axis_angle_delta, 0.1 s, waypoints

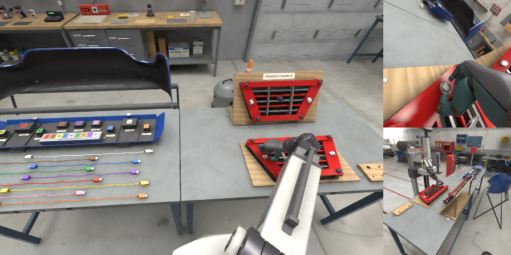R 511 -251 50, 0 0 -100, 76 65 0, 19, tips 17 21 105, 17 75 106, 6 36 86, -8 30 75, -18 31 68. Base. Head -3 47. Camera 33 166 803, 68 -4 -73, -5 -100 0

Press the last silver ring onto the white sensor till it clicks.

position: 0.1 0.0 0.3; rotation: -0.14 0.97 0.21 0.1; gripper: 1.1; thumb: 0.1 0.5 -0.1; index: 0.1 -0.8 -0.1; middle: 0.0 0.1 0.1; ring: 0.0 0.1 0.3; little: 0.0 0.1 0.3
base: 0.0 0.1 0.0
head: -0.6 -0.2
